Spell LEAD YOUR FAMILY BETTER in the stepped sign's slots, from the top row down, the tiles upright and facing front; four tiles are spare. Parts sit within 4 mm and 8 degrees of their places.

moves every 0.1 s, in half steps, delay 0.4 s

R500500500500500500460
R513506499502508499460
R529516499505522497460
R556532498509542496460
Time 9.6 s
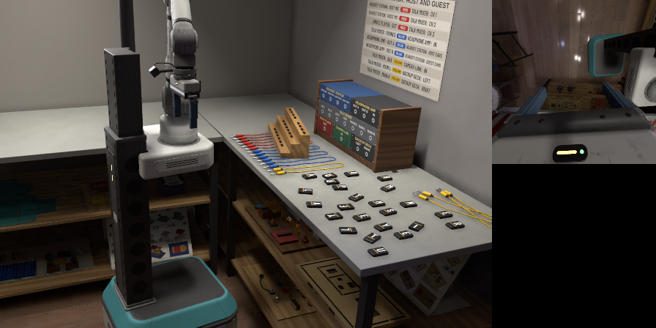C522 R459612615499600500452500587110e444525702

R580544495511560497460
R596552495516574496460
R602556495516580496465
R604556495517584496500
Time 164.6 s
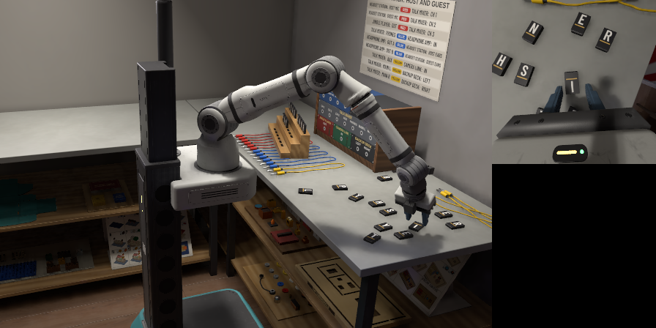C522 R642688614530588535576500435044e562574624

hold
R500502500
R500502500500500500478
hold
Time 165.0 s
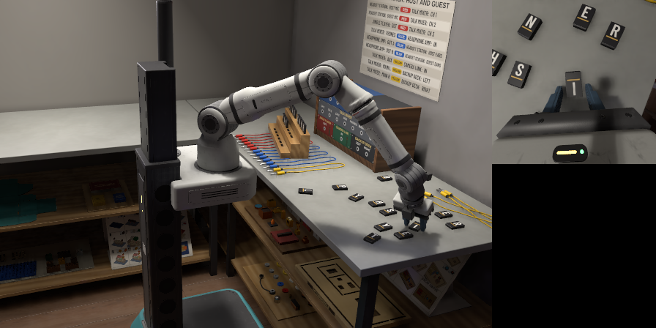C522 R642694616530588536577500436044e564578624

hold
hold
hold
hold
hold
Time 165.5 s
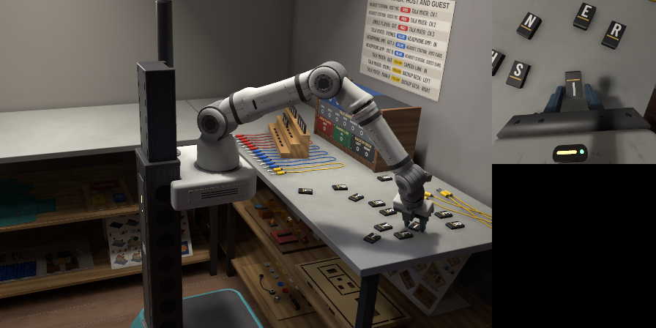C522 R642695616530588536577500436037e564578623

hold
R502488500
R501472502
R497466512497498495500
R491470529494492492500
R483474560488482489500
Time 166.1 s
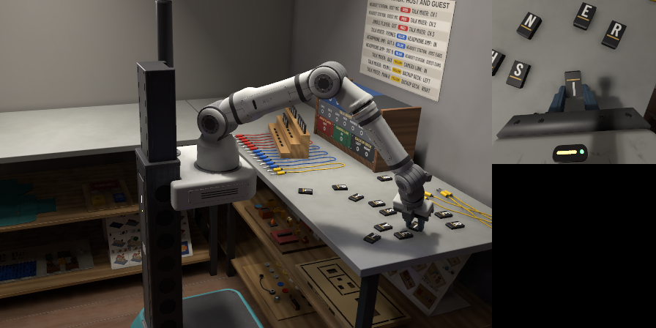C522 R642695616530588536577500436031e564578623

R477472589485474488500
R470470612479470486500
R463470621477470486500
R461470622475470485500
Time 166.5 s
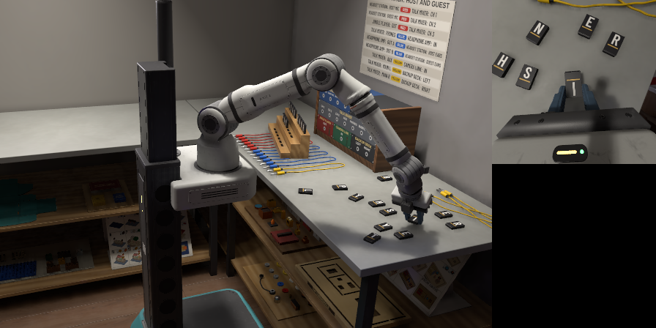C522 R641689619532588534579495438031e562573626

R457468621474470487500
R457466621472470487500
R455466621471470484500
R454468618471470484500
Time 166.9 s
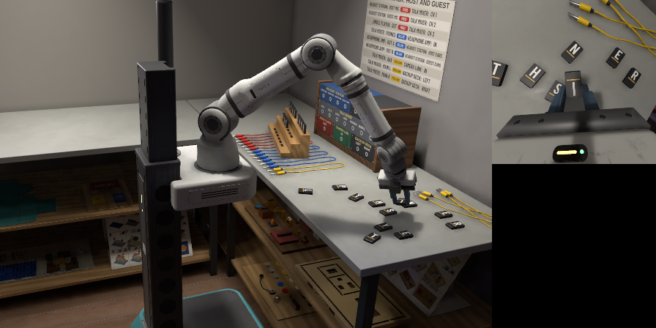C522 R635683642534590528588480457031e558561639

R452468618471468484500
R452466618471468484500
R450466617469468484500
R450464617471468482500
